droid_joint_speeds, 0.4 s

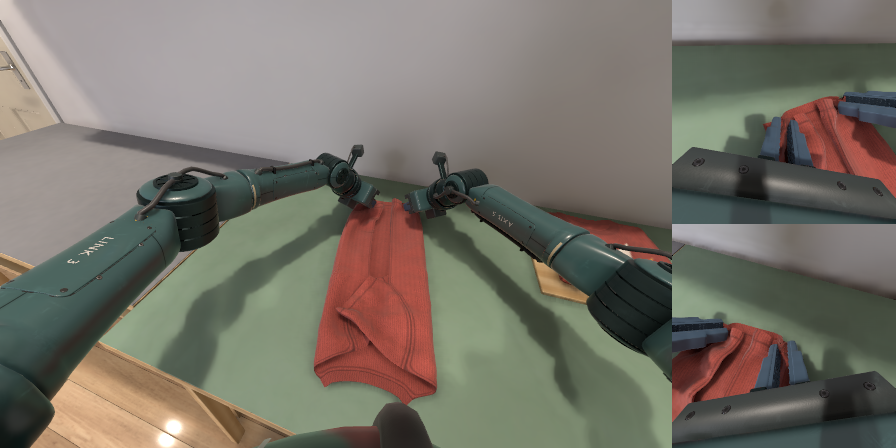R joints 73 13 -74 46 -111 41 1, 736 -62 19, 62 37 -70, 52 -86 0, 12. L joints 81 12 -96 44 89 -34 2, 734 50 20, 59 -38 -71, -52 -85 1, 11. Torso joints 300. Base. Head 11 39. Camera 112 17 439, 76 15 -63, 20 -98 0

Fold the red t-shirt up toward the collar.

[0.00, 0.00, 0.00, 0.00, 0.01, 0.01, -0.01, 0.93, 0.01, 0.02, -0.03, 0.04, -0.04, 0.01, 0.05, 0.94, 0.000, 0.000, 0.000, 0.000, 0.00, 0.00]
